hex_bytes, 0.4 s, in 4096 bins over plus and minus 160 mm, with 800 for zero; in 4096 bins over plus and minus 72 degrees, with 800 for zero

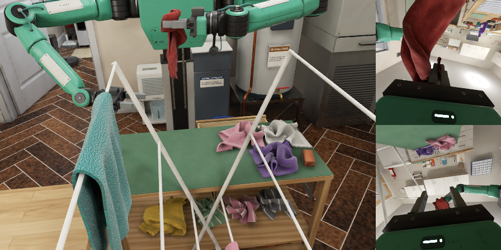R -192 493 976, 99 5 -11, 11 -1 99, 59. L -72 216 939, -100 -1 9, -9 0 -100, 5. Base. Camera 1531, -2 53 85, 100 4 0

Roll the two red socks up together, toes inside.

8008008008008008007669317F57DB800800800FFF800800800
